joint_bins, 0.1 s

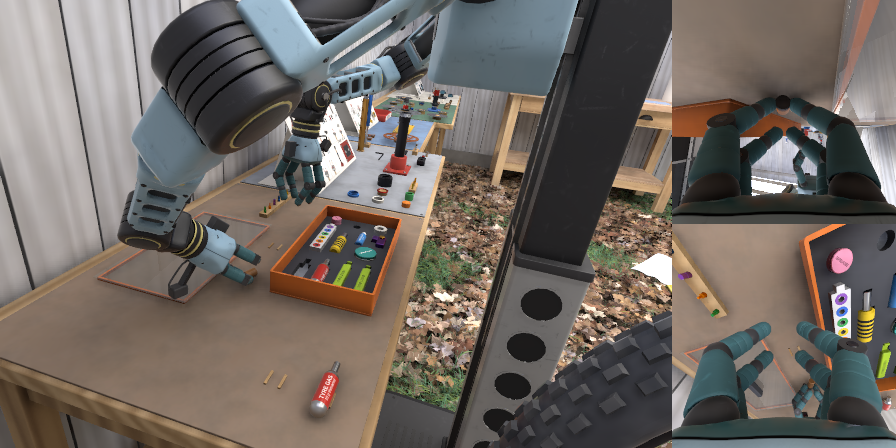R joints 45 37 -80 105 -128 74 84, 386 -79 86, 4 13 -99, -96 28 0, 25, tips 18 -21 131, 19 21 131, -19 21 131, -19 -21 131. L joints 49 44 -95 68 -45 55 -28, 378 147 27, -25 -72 -65, 95 -32 0, 12, tips 18 13 131, 19 -15 131, -19 -9 130, -19 10 130. Torso joints 802. Base. Camera 36 707 422, 28 -86 -42, -94 -34 8

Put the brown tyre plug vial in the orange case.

128 128 128 128 128 128 128 58 128 128 128 128 128 128 128 128 128 128 128 128 135 132 121 142 117 117 147 0 128 128 128 128 127 129 128 128 128 128 128 128 128 128 128 128
